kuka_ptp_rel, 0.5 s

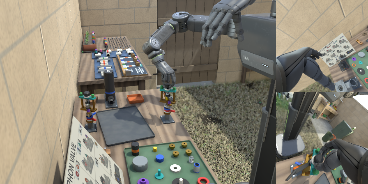R joints 96 56 -110 98 130 -70 -90, 442 -210 1052, 0 0 -100, -48 88 0, 29, tips 13 18 105, 20 60 105, 6 60 105, -9 34 56, -18 34 49. L joints 153 52 -131 85 108 -72 24, 543 339 1390, 0 0 -100, -100 0 0, 81, tips 13 10 103, 18 -89 104, 3 -90 105, -11 -90 102, -24 -88 86. Torso joints 837. Base. Camera 904 849 1522, -26 -88 -40, -96 29 -3

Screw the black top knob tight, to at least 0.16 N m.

R: PTP_REL {A1 17.49, A2 -18.85, A3 -30.25, A4 -4.98, A5 13.93, A6 -2.57, A7 -36.94}
R: GRIP(29.2)
R: SET_little({little_x 0.2, little_y -0.1, little_z 1.2})
L: PTP_REL {A1 0.18, A2 0.12, A3 -0.09, A4 0.52, A5 -0.17, A6 0.09, A7 0.36}
SET_torso({t1 1.4})
